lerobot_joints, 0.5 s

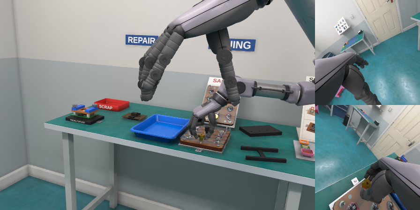R joints 0 15 95 19 -58 -7, 483 -349 58, -1 -1 -100, 99 12 -1, 33, tips 15 23 124, 23 70 125, 5 71 125, -11 40 66, -27 38 59. L joints 34 -2 107 -2 -103 -1, 579 258 347, 0 0 -100, -100 0 0, 96, tips 15 12 123, 26 -105 124, 5 -106 125, -16 -106 122, -40 -102 103. Torso joints 552. Base. Camera 604 625 421, 6 -97 -25, -100 -7 4
{"right_j1.pos": 0.2, "right_j2.pos": 14.9, "right_j3.pos": 94.7, "right_j4.pos": 18.7, "right_j5.pos": -58.4, "right_j6.pos": -6.8, "right_grip.pos": 34, "right_thumb_x.pos": 14.8, "right_thumb_y.pos": 23.1, "right_thumb_z.pos": 124.0, "right_index_x.pos": 22.6, "right_index_y.pos": 70.5, "right_index_z.pos": 125.1, "right_middle_x.pos": 5.0, "right_middle_y.pos": 70.9, "right_middle_z.pos": 124.8, "right_ring_x.pos": -11.3, "right_ring_y.pos": 39.8, "right_ring_z.pos": 65.6, "right_little_x.pos": -27.1, "right_little_y.pos": 38.0, "right_little_z.pos": 59.3, "left_j1.pos": 33.5, "left_j2.pos": -2.4, "left_j3.pos": 106.8, "left_j4.pos": -2.4, "left_j5.pos": -103.4, "left_j6.pos": -0.7, "left_grip.pos": 100, "left_thumb_x.pos": 15.0, "left_thumb_y.pos": 12.0, "left_thumb_z.pos": 123.1, "left_index_x.pos": 25.9, "left_index_y.pos": -105.4, "left_index_z.pos": 124.4, "left_middle_x.pos": 5.0, "left_middle_y.pos": -106.2, "left_middle_z.pos": 125.3, "left_ring_x.pos": -16.1, "left_ring_y.pos": -106.3, "left_ring_z.pos": 121.7, "left_little_x.pos": -39.7, "left_little_y.pos": -102.0, "left_little_z.pos": 103.2, "t1.pos": 552.2, "forward.pos": 0.0, "left.pos": 0.0, "turn_left.pos": 0.0}

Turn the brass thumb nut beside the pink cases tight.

{"right_j1.pos": 17.3, "right_j2.pos": 23.4, "right_j3.pos": 74.6, "right_j4.pos": 58.5, "right_j5.pos": -85.2, "right_j6.pos": -78.5, "right_grip.pos": 33, "right_thumb_x.pos": 14.9, "right_thumb_y.pos": 23.2, "right_thumb_z.pos": 124.0, "right_index_x.pos": 22.6, "right_index_y.pos": 69.5, "right_index_z.pos": 125.0, "right_middle_x.pos": 5.0, "right_middle_y.pos": 69.9, "right_middle_z.pos": 124.8, "right_ring_x.pos": -11.4, "right_ring_y.pos": 39.8, "right_ring_z.pos": 65.8, "right_little_x.pos": -27.4, "right_little_y.pos": 37.9, "right_little_z.pos": 59.4, "left_j1.pos": 33.5, "left_j2.pos": -2.4, "left_j3.pos": 106.8, "left_j4.pos": -2.4, "left_j5.pos": -103.3, "left_j6.pos": -0.7, "left_grip.pos": 100, "left_thumb_x.pos": 15.0, "left_thumb_y.pos": 12.0, "left_thumb_z.pos": 123.1, "left_index_x.pos": 25.9, "left_index_y.pos": -105.4, "left_index_z.pos": 124.4, "left_middle_x.pos": 5.0, "left_middle_y.pos": -106.2, "left_middle_z.pos": 125.3, "left_ring_x.pos": -16.1, "left_ring_y.pos": -106.3, "left_ring_z.pos": 121.7, "left_little_x.pos": -39.7, "left_little_y.pos": -102.0, "left_little_z.pos": 103.2, "t1.pos": 552.2, "forward.pos": 0.1, "left.pos": 0.0, "turn_left.pos": 0.0}
